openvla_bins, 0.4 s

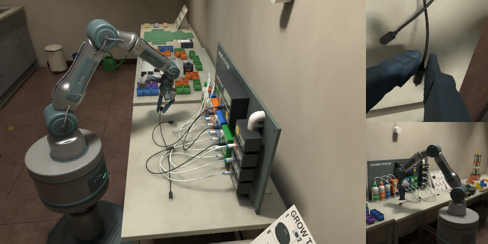R -128 -67 1462, -27 77 58, -96 -28 -8, 11. Base. Camera 849, 1 -83 -56

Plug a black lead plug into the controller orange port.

149 103 74 122 180 151 0 128 128 128
